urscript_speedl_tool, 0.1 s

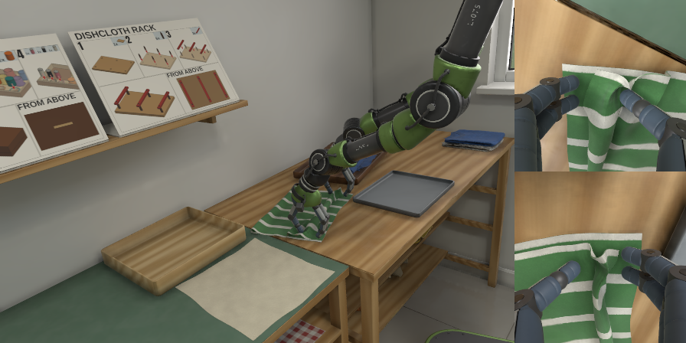R 223 612 1351, 2 100 -1, 88 -2 -47, 43, tips 0 -30 146, 12 30 146, -12 30 147. L 87 613 1086, 2 100 -1, -90 2 44, 43, tips 0 30 146, 12 -30 147, -12 -30 147. Base. Camera 635, -4 35 94, 99 12 0

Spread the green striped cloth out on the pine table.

speedl(in_tool([-0.001, 0.002, -0.040, 0.00, 0.00, 0.00]), a=5) # right
rq_move(167) # right
set_thumb([0.000, 0.000, 0.000]) # right
set_index([0.000, 0.000, 0.000]) # right
set_middle([0.000, 0.000, 0.000]) # right
speedl(in_tool([-0.002, -0.006, -0.045, 0.00, 0.00, 0.00]), a=5) # left
rq_move(168) # left
set_thumb([0.000, 0.011, 0.001]) # left
set_index([0.000, 0.000, 0.000]) # left
set_middle([0.000, 0.000, 0.000]) # left
set_base([0.000, 0.000, 0.00])
